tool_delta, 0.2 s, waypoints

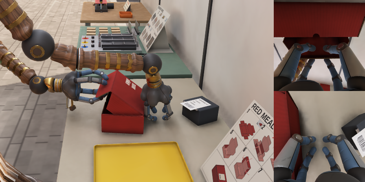R 119 671 1267, 18 93 33, 67 13 -73, 40, tips 0 -30 179, 30 0 179, 0 30 179, -29 0 179. L -125 561 1292, 100 -1 -3, 3 71 71, 50, tips 0 31 178, 31 0 178, -1 -39 178, -39 0 178. Base. Camera 705, 1 41 91, 100 -3 0

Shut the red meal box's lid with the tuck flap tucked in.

R499499500500500500501t500500500i500500500m500500500r498499500 L505505500492509500502t500503500i503500500m504501500r500503500 B500500500
